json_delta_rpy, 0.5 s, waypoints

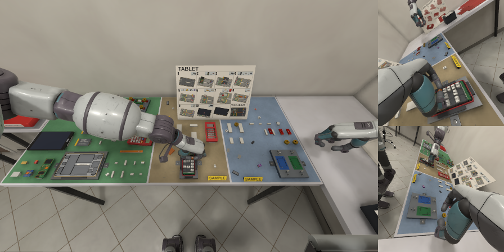R 414 -578 136, 1 0 -100, 43 90 0, 12, tips 24 35 133, 26 80 135, 9 54 93. L 412 -19 31, 0 0 -100, -11 99 0, 1, tips 24 -41 134, 27 -69 136, 9 -55 81. Base. Head 0 53. Camera 123 0 666, 60 0 -80, 0 -100 0

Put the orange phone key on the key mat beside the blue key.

{"right": {"position": {"x": -0.1, "y": -0.1, "z": -0.1}, "thumb": {"thumb_x": 0.1, "thumb_y": 0.5, "thumb_z": 0.0}, "index": {"index_x": 0.2, "index_y": -0.6, "index_z": -0.1}, "middle": {"middle_x": 0.0, "middle_y": 0.0, "middle_z": 0.1}}, "left": {"position": {"x": -0.6, "y": -0.5, "z": -1.6}, "rotation": {"roll": 0.0, "pitch": 0.0, "yaw": -0.3}, "grip": 0.00, "thumb": {"thumb_x": -0.5, "thumb_y": 0.5, "thumb_z": 0.0}, "index": {"index_x": -0.1, "index_y": 0.0, "index_z": 0.0}, "middle": {"middle_x": 0.0, "middle_y": 0.0, "middle_z": -0.1}}, "base": {"forward": 0.0, "left": -0.1, "turn_left": 0.0}}
